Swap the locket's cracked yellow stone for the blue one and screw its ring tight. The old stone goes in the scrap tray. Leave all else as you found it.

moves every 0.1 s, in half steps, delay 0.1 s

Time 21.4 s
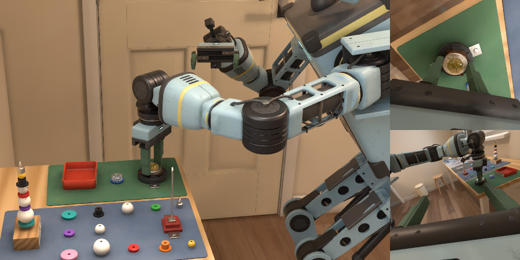C525 R519643674492507401400505508110e573690759 L479684590500600500455500411046e542632545

L500500500500436500490
L500500500500408500500
L500500500500398500500
L502500501499396502500
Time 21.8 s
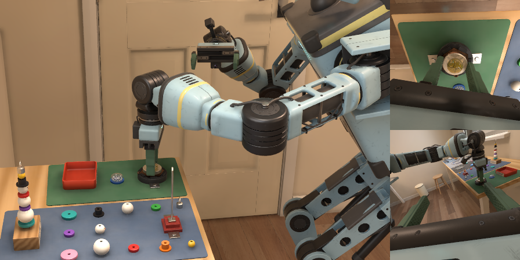C525 R519643674492507401400505508110e573690759 L479684590500600500503500400046e542633545

L502500501499396502500e501500498
L500500500500398500500
L500500500500398500500
L500500500499396502500
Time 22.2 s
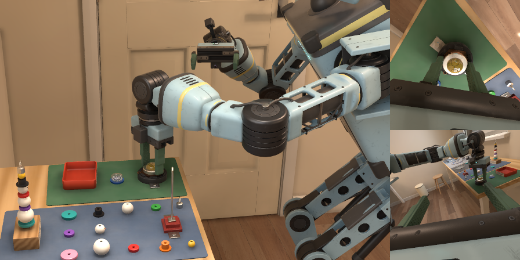C525 R519644674492507401400505508110e573690759 L479684590500600500572500431046e542633546

L502500501499396502500
L502500501500396500500
L502500501500398500500
L500500500500398500500
